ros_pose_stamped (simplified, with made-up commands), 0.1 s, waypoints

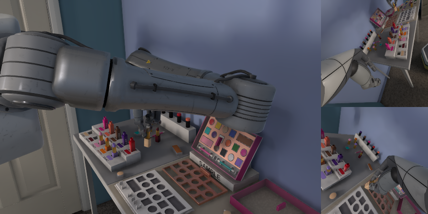R 469 -56 171, -1 -1 -100, 98 18 -1, 1, tips 16 37 134, 18 59 135, 7 48 69, -11 45 61. L 524 501 161, 0 0 -100, -56 83 0, 14, tips 15 -29 135, 17 -73 135, 7 -47 80, -11 -43 71. Camera -79 -683 614, 64 66 -39, 71 -71 -3
right_pose: {position: {x: 0.4690, y: -0.0556, z: 0.1713}, orientation: {x: 0.639, y: 0.769, z: -0.006, w: 0.000}}
right_gripper: {position: 0.0009}
right_thumb: {thumb_x: 0.0163, thumb_y: 0.0367, thumb_z: 0.1337}
right_index: {index_x: 0.0184, index_y: 0.0595, index_z: 0.1352}
right_middle: {middle_x: 0.0070, middle_y: 0.0480, middle_z: 0.0685}
right_ring: {ring_x: -0.0110, ring_y: 0.0452, ring_z: 0.0608}
left_pose: {position: {x: 0.5242, y: 0.5015, z: 0.1611}, orientation: {x: 0.291, y: -0.957, z: -0.002, w: 0.001}}
left_gripper: {position: 0.0144}
left_thumb: {thumb_x: 0.0150, thumb_y: -0.0290, thumb_z: 0.1347}
left_index: {index_x: 0.0165, index_y: -0.0726, index_z: 0.1354}
left_middle: {middle_x: 0.0067, middle_y: -0.0466, middle_z: 0.0799}
left_ring: {ring_x: -0.0110, ring_y: -0.0434, ring_z: 0.0709}

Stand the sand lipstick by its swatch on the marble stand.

right_pose: {position: {x: 0.4689, y: 0.0416, z: 0.1700}, orientation: {x: 0.543, y: 0.840, z: -0.003, w: 0.000}}
right_gripper: {position: 0.0000}
right_thumb: {thumb_x: 0.0175, thumb_y: 0.0517, thumb_z: 0.1285}
right_index: {index_x: 0.0204, index_y: 0.0445, index_z: 0.1293}
right_middle: {middle_x: 0.0070, middle_y: 0.0485, middle_z: 0.0679}
right_ring: {ring_x: -0.0110, ring_y: 0.0459, ring_z: 0.0605}
left_pose: {position: {x: 0.5241, y: 0.5013, z: 0.1611}, orientation: {x: 0.291, y: -0.957, z: -0.001, w: 0.001}}
left_gripper: {position: 0.0152}
left_thumb: {thumb_x: 0.0147, thumb_y: -0.0291, thumb_z: 0.1347}
left_index: {index_x: 0.0156, index_y: -0.0730, index_z: 0.1348}
left_middle: {middle_x: 0.0071, middle_y: -0.0467, middle_z: 0.0801}
left_ring: {ring_x: -0.0110, ring_y: -0.0434, ring_z: 0.0710}
